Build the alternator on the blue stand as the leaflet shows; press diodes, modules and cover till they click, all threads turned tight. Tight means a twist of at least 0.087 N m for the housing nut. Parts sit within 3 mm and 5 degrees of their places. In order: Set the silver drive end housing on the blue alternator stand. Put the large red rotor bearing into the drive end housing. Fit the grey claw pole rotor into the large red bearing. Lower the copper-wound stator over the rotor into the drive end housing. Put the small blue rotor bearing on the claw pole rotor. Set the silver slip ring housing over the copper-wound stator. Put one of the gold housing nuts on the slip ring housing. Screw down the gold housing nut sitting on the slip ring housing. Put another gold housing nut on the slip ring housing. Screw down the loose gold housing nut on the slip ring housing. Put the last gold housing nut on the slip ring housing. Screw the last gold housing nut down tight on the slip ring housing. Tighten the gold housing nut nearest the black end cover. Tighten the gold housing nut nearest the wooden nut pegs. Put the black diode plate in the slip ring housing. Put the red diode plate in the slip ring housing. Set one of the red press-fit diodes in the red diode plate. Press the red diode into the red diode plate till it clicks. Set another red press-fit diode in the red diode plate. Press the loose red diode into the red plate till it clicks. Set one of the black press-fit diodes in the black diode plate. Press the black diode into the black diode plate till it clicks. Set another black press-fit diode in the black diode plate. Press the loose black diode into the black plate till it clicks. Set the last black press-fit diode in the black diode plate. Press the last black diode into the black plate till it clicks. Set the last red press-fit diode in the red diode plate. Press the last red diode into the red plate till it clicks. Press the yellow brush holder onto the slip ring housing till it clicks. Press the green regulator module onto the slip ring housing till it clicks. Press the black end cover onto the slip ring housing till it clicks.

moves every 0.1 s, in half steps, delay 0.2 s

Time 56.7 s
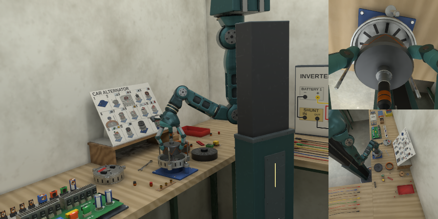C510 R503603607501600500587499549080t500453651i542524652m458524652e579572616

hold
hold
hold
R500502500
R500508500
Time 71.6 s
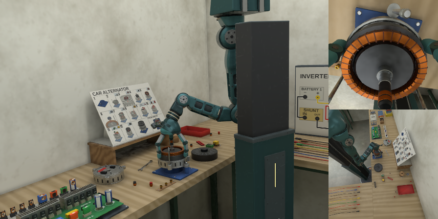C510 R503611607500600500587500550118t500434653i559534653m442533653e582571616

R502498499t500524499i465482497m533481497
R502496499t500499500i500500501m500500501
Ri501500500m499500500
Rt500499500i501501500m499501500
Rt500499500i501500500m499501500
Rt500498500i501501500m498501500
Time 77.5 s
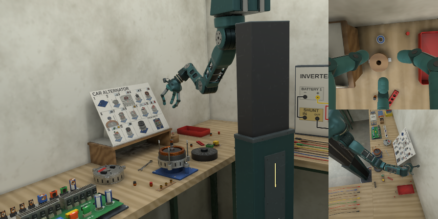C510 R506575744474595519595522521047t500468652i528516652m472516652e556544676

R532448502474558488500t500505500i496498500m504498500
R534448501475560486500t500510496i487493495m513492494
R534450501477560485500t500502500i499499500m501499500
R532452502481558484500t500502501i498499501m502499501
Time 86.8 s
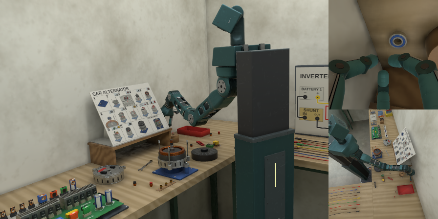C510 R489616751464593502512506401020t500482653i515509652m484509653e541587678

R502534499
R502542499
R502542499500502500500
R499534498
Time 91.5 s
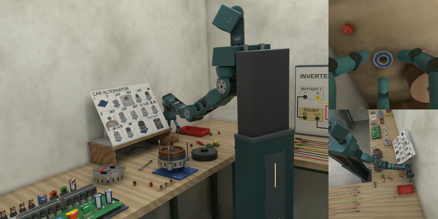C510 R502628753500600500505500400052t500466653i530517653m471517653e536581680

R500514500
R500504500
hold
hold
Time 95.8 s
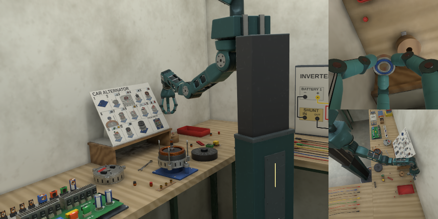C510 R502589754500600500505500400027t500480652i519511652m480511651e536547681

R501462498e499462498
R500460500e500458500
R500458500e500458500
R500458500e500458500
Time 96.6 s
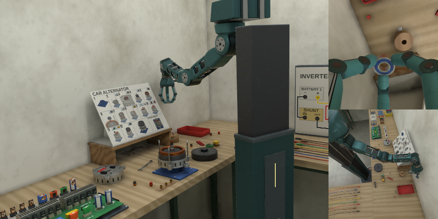C510 R502571754500600500505500400027t500480652i519511652m480511651e536529681

R500480500e501474498
R500490500e500486500
hold
hold
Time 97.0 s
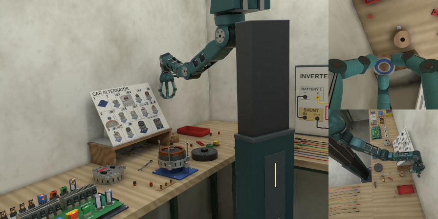C510 R502565754500600500505500400027t500480652i519511652m480511651e536523681

hold
hold
R500500477500496500500
R501506452500492500500
R501514421500486500500t500534478i459476464m541477466
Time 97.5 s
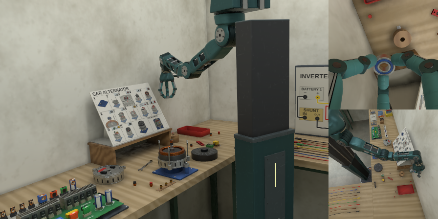C510 R502565752500600500506500400027t500480652i519511652m480511651e536525680

R499516399500482500500t500537474i456474458m543476460
R500518386500482500500m543476460
R502518384499480498500m543476460
R502520384498480499500m543476461
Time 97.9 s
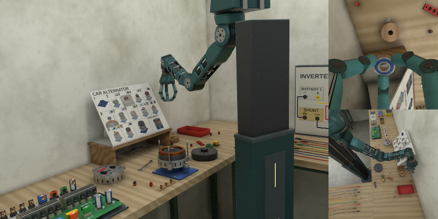C510 R502569732500600501517501402027t500480652i519511652m481511651e539543666

R500520386498480499500
R500520386498480499500
R502520385498480501500
R502520384498480501500
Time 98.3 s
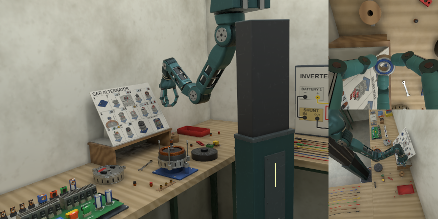C510 R503573707500600501532501405027t500480651i519511652m481511651e544555650

R500520384498480499500
R500520384498480499500
R500520386498480501500
R500520386498480501500
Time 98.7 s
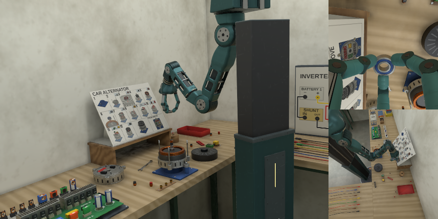C510 R503577681500600501546501411027t500480651i519511652m481511651e550563635

R500520386498480499500
R500520386499480498500
R500520384500480500500
R500518384498480501500
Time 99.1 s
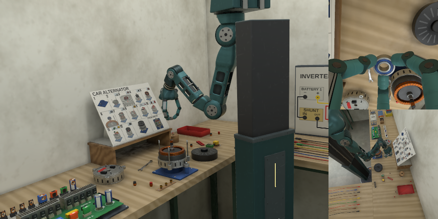C510 R503582656501600501559501419027t500480651i519511652m481511651e559567622

R500518386498480501500
R500520386498482501500
R500520386498482499500
R500518392498482499500
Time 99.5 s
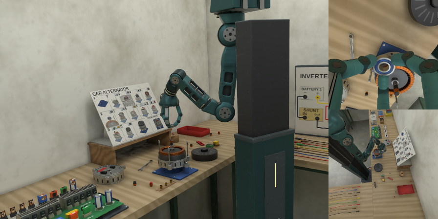C510 R504586631500600501570501429027t500480651i519511652m481511651e568569616

R500516402498482501500
R498514426498486501500
R499510451498492501500
R500504477
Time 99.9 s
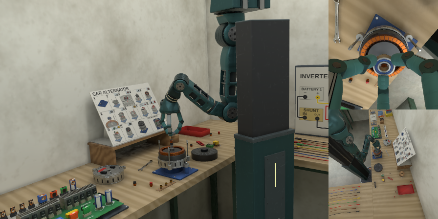C510 R504590611500600501579501438027t500480651i519511652m481511651e571569614

R500500494
R500498500498500499500
hold
R498500501
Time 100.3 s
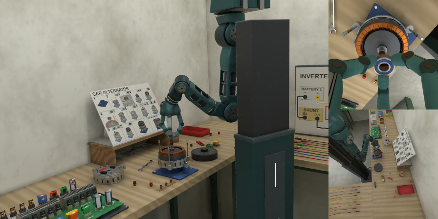C510 R504590607500600500580500439027t500480651i519511652m481511651e570569614

hold
R496506501502500499500
R494512502
R494514502501500498500
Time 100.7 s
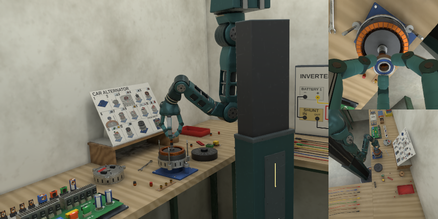C510 R504591608501600501580500439027t500480651i519511652m481511651e570569614

R498514501i456474458m543476460
R500512500i456474458m544476460
R500512500i456474458m544476460
R500514500i456474458m543476460
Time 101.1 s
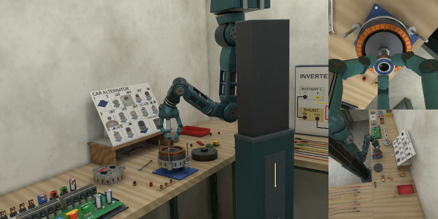C510 R503594608502600501580499439027t500480651i519511652m481511651e570569614

R500516500i456474458m543476460
R500512500i456474458m543476460
Ri456474458m544476460
Ri456474458m544476461
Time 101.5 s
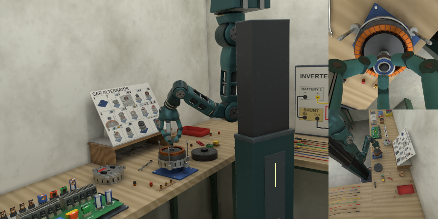C510 R503597608502600501580499439027t500480651i519511652m481511651e572569615

Ri456474458m544476461
R500502500i456474458m544476461
R500514500i456474458m544476461
R500526500i456474458m544476461
R500526500i456474458m544476461
R500522500i456474458m544476461
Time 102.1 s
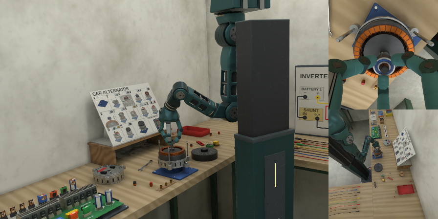C510 R503599608502600501579499439027t500480651i519511652m481511651e573569615

R500526500t501537475i456474459m544476461
R500532500m544476461
R500536500t500537474i456475460m543475461
R500536500
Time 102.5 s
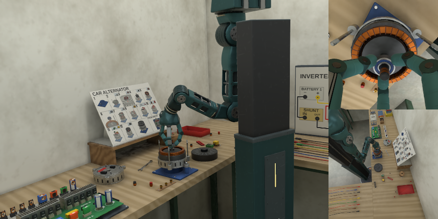C510 R503601608500600501579500439026t500480651i519511651m481511651e574569615

R500530500
hold
hold
R500514500t500529482i464479473m535480474
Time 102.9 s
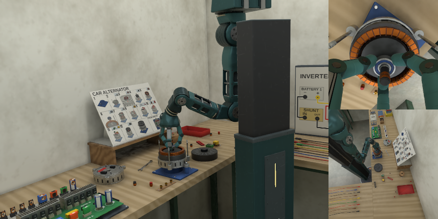C510 R503603608500600501580501439026t500481651i519511651m481511650e575569616

R500502500t500511495i486492494m514492494
R500502500t500499500i500500501m500500501
R500502500t500499500i501500500
Rt500498500m499500500
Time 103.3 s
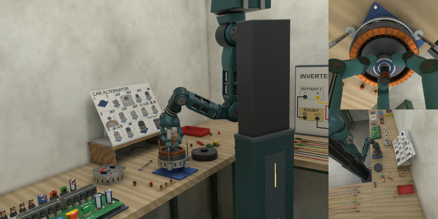C510 R503603608501600501579500439028t500480651i520512652m480512651e575569616

Rt500498500i501500499m499501499
Rt500494500i504502499m496502499
R500500500t500491500i506504500m493504500
R500488500t500492501m493504501
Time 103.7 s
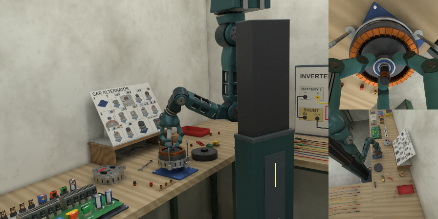C510 R503603608502600501580499439033t500477652i522513652m478513651e575569616

R500474500t500496501i503502501m497502501
R500456500
R500444500
R500446500
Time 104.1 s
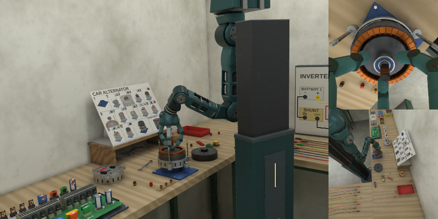C510 R503599608502600501580499439048t500468652i527516652m472516652e573569615

R500458500
R500476500
R500492500
hold
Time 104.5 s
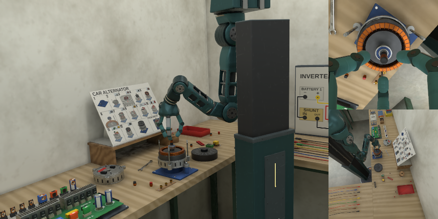C510 R503589608501600501580500439047t500469653i528516652m472516652e568569613

hold
R476496496t500497500i502501500m498501500
R448490493501502502500t500491500i507504500m493504500
R420484489501506502500t500486500i512507500m488507500
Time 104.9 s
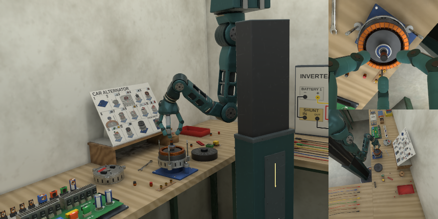C510 R503589608502600501580499439047t500469653i528516652m472516652e566568613

R396480485500508500500t500483500i515509500m485509500
R385478481500510500500t500482500i516509500m484509500
R385476481499510502500t500482500i517510500m483510500
R385474481499508502500t500482500i517510500m483510500
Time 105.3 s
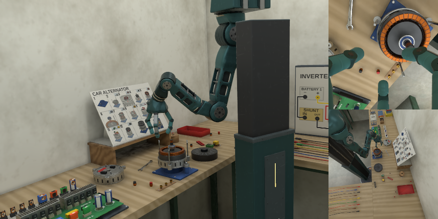C510 R484585605501600501577500436076t500453653i540523653m460523652e546563607

R385474481499508502500t500482500i517510500m483510500
R385476481499510502500t500481500i516509500m484510500
R385478481501510502500t500482500i516509500m484509500
R388478483501508502500t500487499
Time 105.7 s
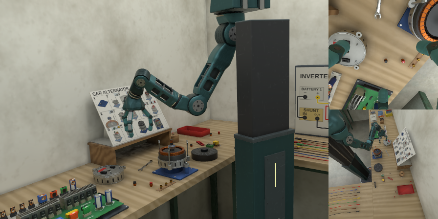C510 R458579600501600500572499431122t500430653i560535653m440535653e524551602

R396478485499506504500i505503499
R422484488499506504500t500499500
R450490493
R476494496499502502500
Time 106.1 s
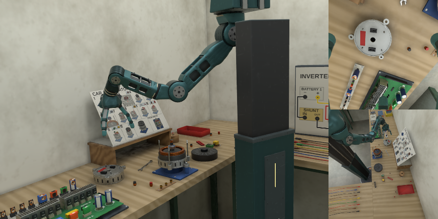C510 R435575597501600500568500427148t500415652i573542653m427542653e507534599

hold
hold
hold
R500504500
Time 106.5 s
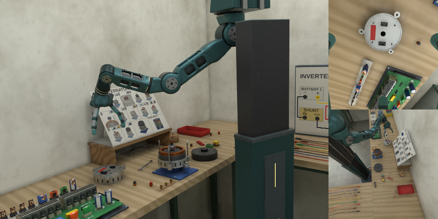C510 R431574596500600500567500426148t500415653i573542652m427542653e505530598

R500512500e500512500
R502526499e500526500
R502538499e500538500
R500548500e500542500
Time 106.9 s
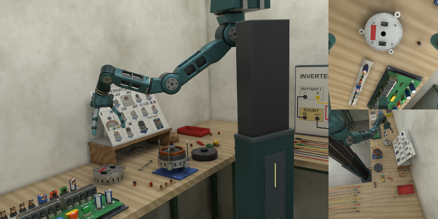C510 R431576596500600500567500426148t500415653i573542652m427542653e505533598

R500550500e500544500
R501544502e500542500
R501540502e500540500
R500540500e500538500
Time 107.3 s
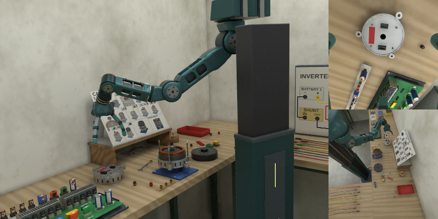C510 R431586596500600500567500426148t500415653i573542652m427542653e505543598

R500538500e499538498
R500536500e499540498
R500538500e500542500
R500542500e500542500
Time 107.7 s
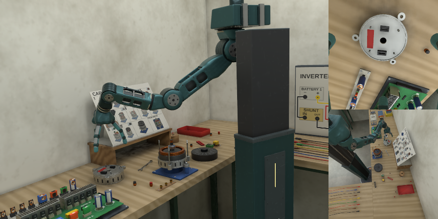C510 R431595596500600500567500426148t500415653i573542652m427542653e505551598

R500542500e500542500
R502542499e500542500
R502538499e500540500
R500536500e500538500
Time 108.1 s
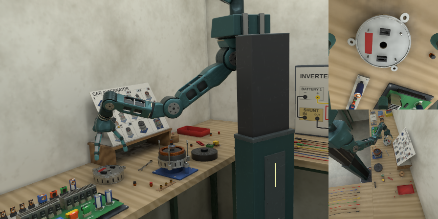C510 R431604596500600500567500426148t500415653i573542652m427542653e505560598

R500528500e498536499
R500516500e498526499
hold
hold
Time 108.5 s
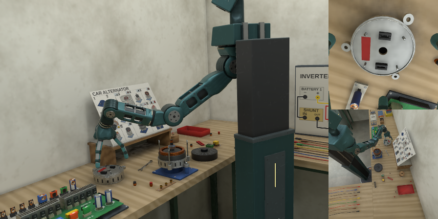C510 R431611596500600500567500426148t500415653i573542652m427542653e505568598

hold
hold
R501520502
R501538502
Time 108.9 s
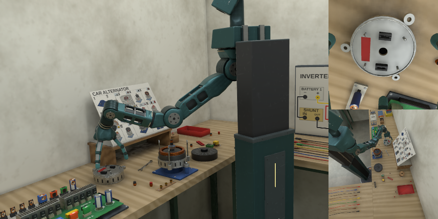C510 R431611596500600500567500426148t500415653i573542652m427542653e505568598

R501548502
R501548502
R501542502
R500532500
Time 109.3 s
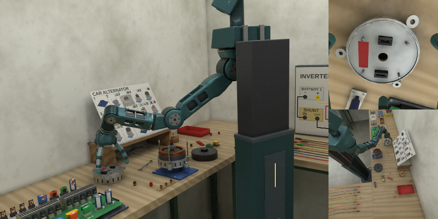C510 R431619596500600500567500426148t500415653i573542652m427542653e506570599

R500526500
R500522500
R502514499
hold
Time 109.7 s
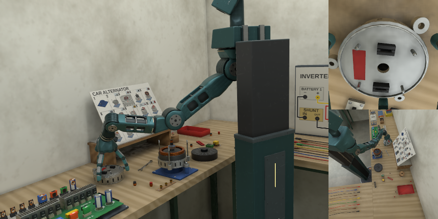C510 R431626596500600500567500426148t500415653i573542652m427542653e507570599

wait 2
Rt500505500i495497500m505497500
hold
Ri495497500
Rt500503499i496497500m503498499
Rt500503500i496497500m503498500
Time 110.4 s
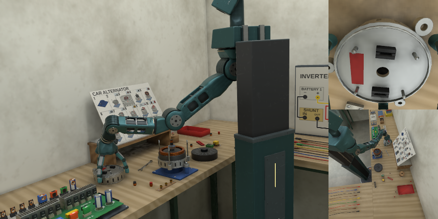C510 R431627596500600500567500426140t500421653i566538652m432539653e507570599

Rt500503500i496497500m504498500
Rt500503500i496498500m504498500
Rt500504500i500500501m504498500
Ri501500500m499500500
Rt500506501i489493502m510494502
Rt500525502i463479499m535480500
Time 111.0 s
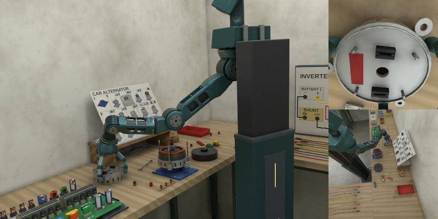C510 R431627596500600500567500426134t500425652i565537652m435538652e507570599

Rt500544499i443467489m557467491
R500492500t500550496i437464483m563464485
R498480501m563464485
R500460500500496500500
R504436501500490500500
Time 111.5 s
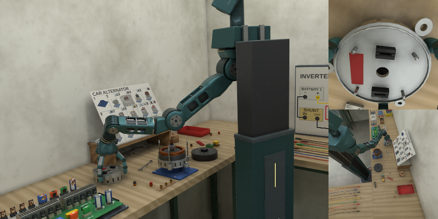C510 R431627596500600500567500426128t500428653i562536653m437536653e507571599

R511418501500482500500
R511398501500476500500
R513390501500472500500
R513390501500470500500
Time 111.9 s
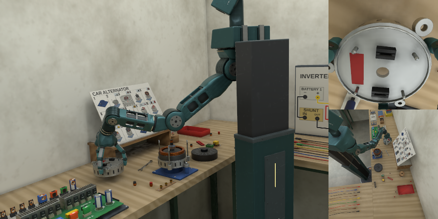C510 R432613596500600500574500433128t500428653i562536653m437536653e507571599

R513396501499472498500
R511402501499474498500
R508420500500478500500
R508444500500486500500
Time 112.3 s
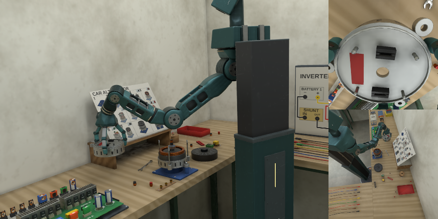C510 R434590597500600500586500450128t500428653i562536653m437536653e504566600

R506466500500492500500
hold
Ri437465483m564465484
Ri437465483m564465484
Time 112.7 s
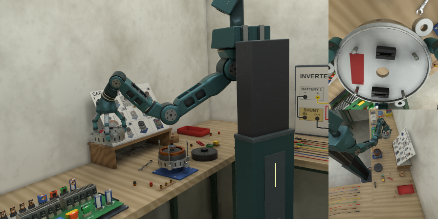C510 R436580597500600501591500459128t500428653i562536653m437536653e502564600

Ri437465483m564465484
Ri437465483m564465484
Ri437465483m564465484
Ri437466483m564465484
R504494501i437466483m564465484
Ri437466483m564465484
Ri437466483m564465484
